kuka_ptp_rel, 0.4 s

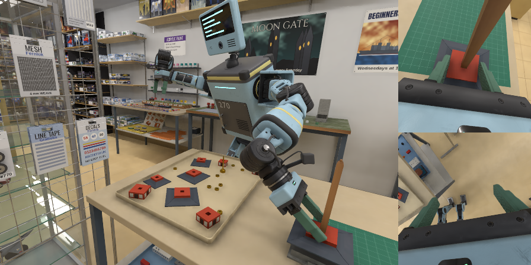R joints 132 60 -77 119 -79 104 -119, 438 -278 314, 17 0 -98, 0 -100 0, 110. L joints 114 50 -122 46 64 -81 -65, 519 717 73, -25 73 -64, 95 32 0, 57. Torso joints 403. Base. Camera 976 865 386, -58 -78 -25, -81 59 3

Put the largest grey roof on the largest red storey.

L: PTP_REL {A1 -0.13, A2 -0.07, A3 0.05, A4 -0.14, A5 0.03, A6 0.09, A7 0.00}
L: GRIP(67.8)
